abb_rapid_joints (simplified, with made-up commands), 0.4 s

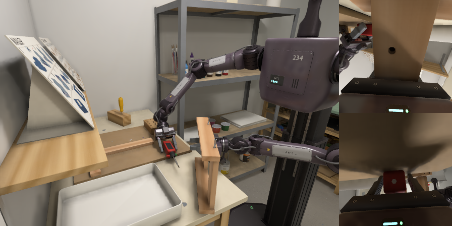R joints 68 58 -116 63 -9 58 -137, 509 -309 33, 14 82 -55, -99 17 0, 66. L joints 6 7 -69 87 39 1 10, 461 -160 129, 86 -50 0, 50 86 1, 59. Torso joints 787. Base. Camera 890 482 574, -41 -84 -36, -90 44 -1
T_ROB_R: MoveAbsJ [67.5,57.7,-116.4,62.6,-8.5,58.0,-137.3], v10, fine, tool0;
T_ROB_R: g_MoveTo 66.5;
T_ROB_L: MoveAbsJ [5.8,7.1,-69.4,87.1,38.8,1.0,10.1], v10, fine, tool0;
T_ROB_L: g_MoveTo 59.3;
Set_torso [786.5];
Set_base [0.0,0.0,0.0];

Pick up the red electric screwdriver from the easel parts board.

T_ROB_R: MoveAbsJ [67.2,57.5,-116.2,62.2,-8.4,58.2,-137.2], v10, fine, tool0;
T_ROB_R: g_MoveTo 26.5;
T_ROB_L: MoveAbsJ [6.0,7.2,-69.7,87.5,38.9,0.3,8.7], v10, fine, tool0;
T_ROB_L: g_MoveTo 49.3;
Set_base [-0.1,0.0,0.0];
